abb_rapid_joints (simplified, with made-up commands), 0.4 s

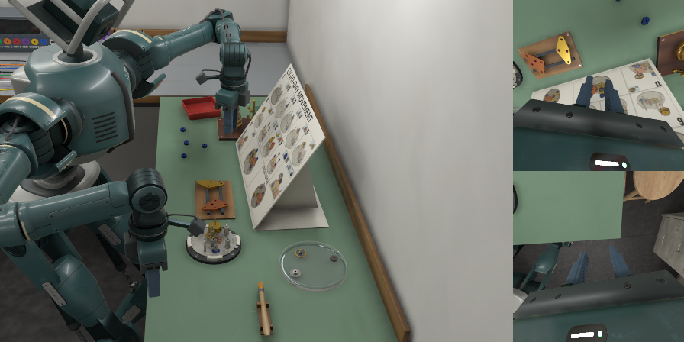R joints 96 75 -86 110 -85 99 1, 400 -369 141, 0 0 -100, 56 -83 0, 40. L joints 103 67 -90 132 102 -95 61, 327 240 144, 0 -1 -100, 7 100 -1, 22. Torso joints 332. Base. Camera 808 -1096 935, -24 80 -55, 95 32 5
T_ROB_R: MoveAbsJ [96.4,75.3,-85.8,110.0,-84.6,99.3,1.3], v10, fine, tool0;
T_ROB_R: g_MoveTo 39.8;
T_ROB_L: MoveAbsJ [103.1,66.9,-89.7,132.0,102.3,-94.9,61.4], v10, fine, tool0;
T_ROB_L: g_MoveTo 22.1;
Set_torso [331.8];
Set_base [0.0,0.0,0.0];

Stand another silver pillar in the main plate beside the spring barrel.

T_ROB_R: MoveAbsJ [96.4,75.3,-85.8,110.1,-84.7,99.3,1.3], v10, fine, tool0;
T_ROB_L: MoveAbsJ [102.9,85.5,-87.0,130.3,101.5,-101.1,46.3], v300, fine, tool0;
Set_base [0.2,-0.2,0.0];
